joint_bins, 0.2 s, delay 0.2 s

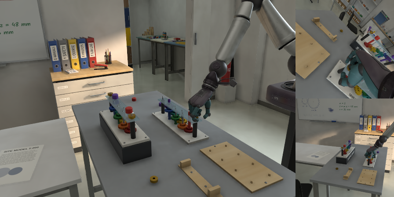R joints 65 41 42 120 23 0 -70, 473 -142 95, 0 0 -100, 99 16 0, 20, tips 17 22 107, 17 70 108, 6 44 74, -10 40 66, -21 39 60. Torso joints 753. Base. Camera 1061 590 532, -40 -85 -34, -90 43 -4

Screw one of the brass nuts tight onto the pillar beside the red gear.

125 131 123 117 125 136 128 50 127 128 128 128 128 128 128 128 128 128 128 128 128 128 128 128 128 128 128
